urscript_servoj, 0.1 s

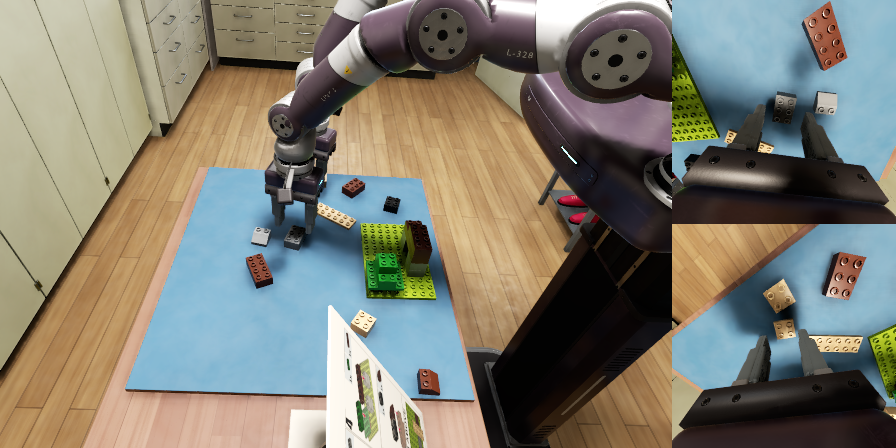R joints -1 56 37 58 -1 28 -67, 514 -186 941, 1 0 -100, -93 36 -1, 41. L joints -26 83 -1 56 -1 42 -80, 535 -39 947, -1 1 -100, 96 -28 -1, 52. Torso joints 919. Base. Camera 495 541 1495, -5 -72 -69, -100 0 7
servoj([-0.0107, 0.9837, 0.6419, 1.0161, -0.0097, 0.4888, -1.1780]) # right
rq_move(145) # right
servoj([-0.4504, 1.4476, -0.0153, 0.9771, -0.0090, 0.7399, -1.3969]) # left
rq_move(115) # left
set_torso([0.919])
set_base([0.000, 0.000, 0.0000])

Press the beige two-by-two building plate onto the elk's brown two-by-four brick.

servoj([-0.4499, 1.4454, -0.0144, 0.9789, -0.0104, 0.7369, -1.3934]) # left
